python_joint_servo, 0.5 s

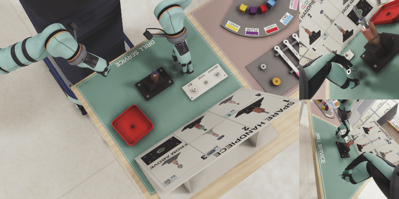R joints 24 33 -35 131 55 -99 56, 389 -86 77, 4 3 -100, 83 55 5, 2, tips 13 28 104, 14 48 105, 6 38 53. L joints 52 48 -64 109 50 -85 99, 495 144 26, 0 0 -100, -100 3 0, 37, tips 13 -14 104, 20 -64 105, 5 -65 105. Torso joints 258. Base. Camera 835 -232 1234, -24 18 -95, 58 82 1
right.servo_j([0.420, 0.571, -0.611, 2.288, 0.956, -1.728, 0.974])
right.gripper.move(0.002)
right.move_thumb(0.013, 0.028, 0.104)
right.move_index(0.014, 0.048, 0.105)
right.move_middle(0.006, 0.038, 0.053)
left.servo_j([0.901, 0.843, -1.122, 1.901, 0.867, -1.480, 1.722])
left.gripper.move(0.037)
left.move_thumb(0.013, -0.014, 0.104)
left.move_index(0.020, -0.064, 0.105)
left.move_middle(0.005, -0.065, 0.105)
torso.move(0.258)
base.move(0.000, 0.000, 0.000)

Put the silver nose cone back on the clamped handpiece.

right.gripper.move(0.000)
right.move_thumb(0.015, 0.037, 0.101)
right.move_index(0.015, 0.040, 0.102)
left.servo_j([0.886, 0.832, -1.129, 1.878, 0.835, -1.452, 1.713])
left.move_thumb(0.013, -0.016, 0.104)
left.move_index(0.020, -0.063, 0.105)
left.move_middle(0.005, -0.063, 0.105)
